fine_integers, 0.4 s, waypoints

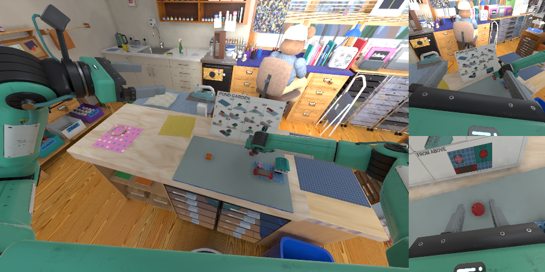R 690 -259 56, 49 -15 -86, -29 -96 0, 47. L 484 170 552, 72 -65 -26, -69 -70 -17, 110. Base. Camera 138 5 696, 71 4 -70, 6 -100 0
68979,-25902,5581,29197,-4381,8035,4739,48449,17018,55171,20273,-9858,16676,11000,0,0,0

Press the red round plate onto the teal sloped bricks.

69055,-25784,4397,29204,-4403,8040,4739,48440,17040,55168,20268,-9862,16686,11000,27,-24,3
